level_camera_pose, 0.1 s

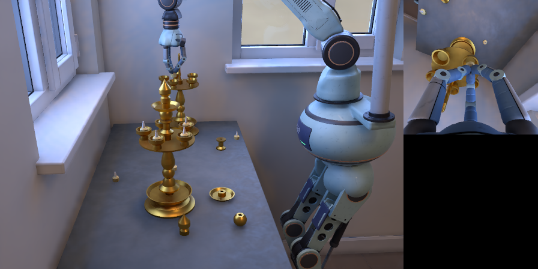R -109 367 1493, 1 100 -1, -100 1 2, 2, tips 0 -9 146, 8 4 147, -8 5 147. Base. Camera 648, 0 39 92, 100 1 0
R473592623501600499400501502002t500500500i500500500m500500500 B500500500

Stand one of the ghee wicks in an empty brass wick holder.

R472594624500600500400500502000t500504498i494497497m506497497
